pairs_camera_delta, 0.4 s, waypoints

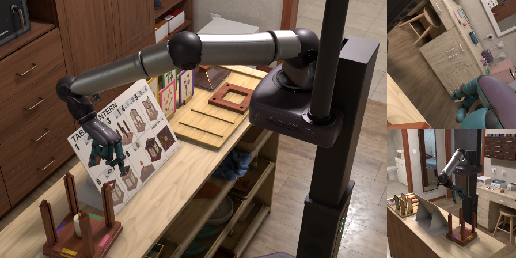R -248 100 1579, -8 94 32, 94 18 -30, 56, tips 15 4 126, 18 94 127, 4 56 109, -10 40 66, -21 39 60. Base. Camera 2148, 0 -80 -60

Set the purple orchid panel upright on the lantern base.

position x=+0 y=+0 z=+0 grip=+40 thumb thumb_x=+0 thumb_y=-16 thumb_z=-3 index index_x=+6 index_y=+12 index_z=-3 middle middle_x=+2 middle_y=+51 middle_z=+16 ring ring_x=+0 ring_y=+0 ring_z=+0 little little_x=+0 little_y=+0 little_z=+0 | base forward=+0 left=+0 turn_left=+0.0
